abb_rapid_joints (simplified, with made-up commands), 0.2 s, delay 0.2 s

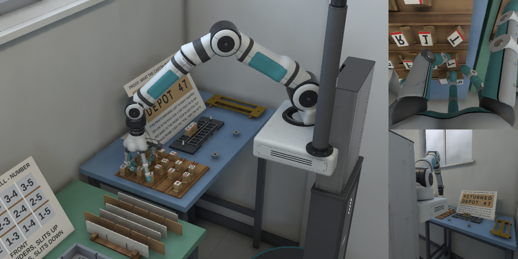R joints -30 48 86 0 46 -3, 586 306 59, 0 0 -100, 84 55 -1, 31, tips 0 -24 147, 108 -35 133, 14 19 147, -14 19 146, -110 -35 132. Torso joints 754. Base. Camera -391 1678 1220, 41 -76 -51, -88 -47 -1
MoveAbsJ [-30.1,48.4,85.8,-0.1,45.9,-2.8], v10, fine, tool0;
g_MoveTo 31.2;
Set_thumb [0.0,-23.7,146.9];
Set_index [108.3,-34.8,133.4];
Set_middle [14.0,19.1,146.6];
Set_ring [-14.0,18.7,146.4];
Set_little [-109.6,-35.3,132.3];
Set_torso [754.0];
Set_base [0.0,0.0,0.0];

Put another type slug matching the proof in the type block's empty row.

MoveAbsJ [-30.0,50.0,85.4,0.6,44.7,-3.0], v40, fine, tool0;
g_MoveTo 31.1;
Set_thumb [0.0,-23.7,146.7];
Set_index [112.4,-36.2,129.3];
Set_middle [14.2,19.6,146.6];
Set_ring [-13.4,18.4,146.7];
Set_little [-113.6,-36.5,128.2];
Set_base [0.0,-0.1,0.0];
